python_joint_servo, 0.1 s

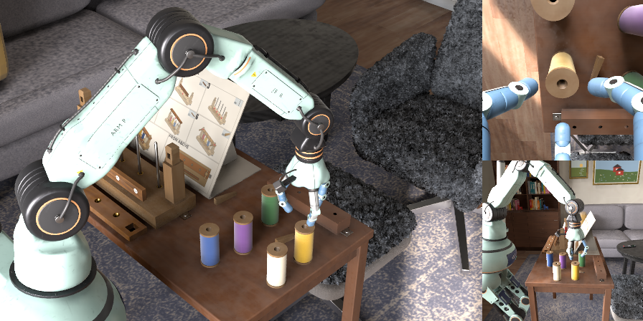R joints 19 32 95 5 45 -83, 486 -173 147, 1 1 -100, 48 88 1, 58, tips 0 -37 147, 32 19 146, -32 19 146. Torso joints 268. Base. Camera -518 -1058 1229, 55 60 -58, 74 -68 0
arm.servo_j([0.336, 0.559, 1.660, 0.079, 0.783, -1.457])
arm.gripper.move(0.058)
arm.move_thumb(0.000, -0.037, 0.147)
arm.move_index(0.032, 0.019, 0.146)
arm.move_middle(-0.032, 0.019, 0.146)
torso.move(0.268)
base.move(0.000, 0.000, 0.000)

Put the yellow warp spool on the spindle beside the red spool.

arm.servo_j([0.335, 0.573, 1.669, 0.074, 0.756, -1.454])
arm.gripper.move(0.059)
